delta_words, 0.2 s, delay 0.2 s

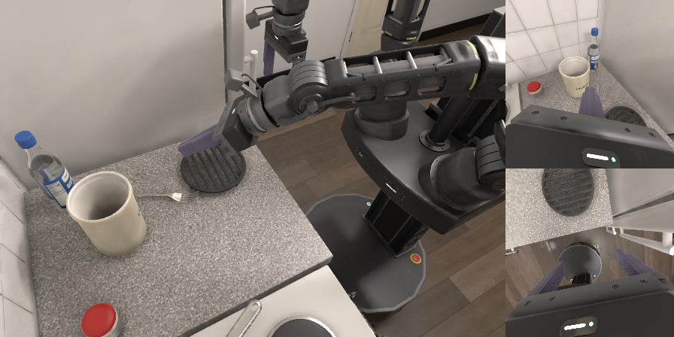R 90 515 699, 0 100 0, -46 0 89, 110. L -106 475 430, -80 60 3, 16 16 97, 0. Camera 722, 3 78 63, 100 -4 0

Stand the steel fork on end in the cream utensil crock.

R right 0 tipaway 0 L left 11 down 17 away 6 tipaway 1 open 19
